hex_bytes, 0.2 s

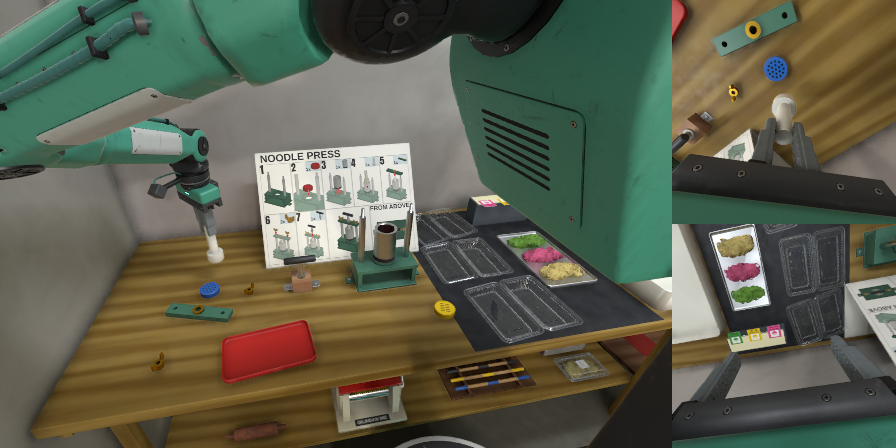R 442 219 853, 0 100 0, -99 0 -17, 110. L -319 424 681, 0 100 3, -77 -2 64, 20. Base. Camera 1346, -1 52 85, 100 2 0

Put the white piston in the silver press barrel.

8047FF7FE8008008000006DF5D06F280C80B7FFFEE800800800
